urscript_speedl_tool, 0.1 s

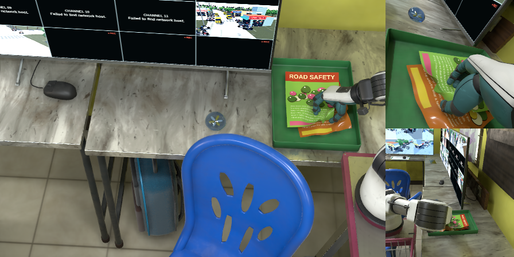R 409 1471 1121, -12 99 -6, -78 -5 62, 38, tips 16 28 123, 21 80 126, 4 81 125, -9 33 67. Camera 1490, 0 81 59, 100 0 0

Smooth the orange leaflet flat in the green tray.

speedl(in_tool([0.000, 0.000, 0.000, 0.00, 0.00, 0.00]), a=5)
rq_move(172)
set_thumb([0.000, 0.000, 0.000])
set_index([0.000, 0.000, 0.000])
set_middle([0.000, 0.000, 0.000])
set_ring([0.000, 0.000, 0.000])
